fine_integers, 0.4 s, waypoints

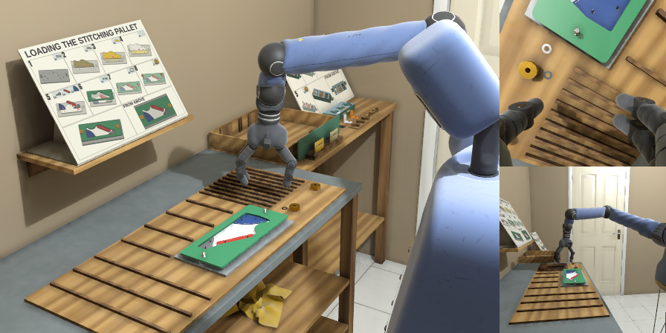R 743 -486 87, 11 0 -99, 89 44 10, 96, tips 0 -65 177, 15 54 178, -15 53 178. Base. Camera -132 906 826, 51 -77 -39, -84 -54 -3
74299,-48563,8735,16092,25917,889,9608,0,-6484,17707,1517,5401,17823,-1517,5348,17815,0,0,0

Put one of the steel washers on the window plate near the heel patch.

72552,-48549,8761,11561,28576,415,6283,0,-5014,17671,1517,3366,16067,-1517,3296,16007,3,1,-3
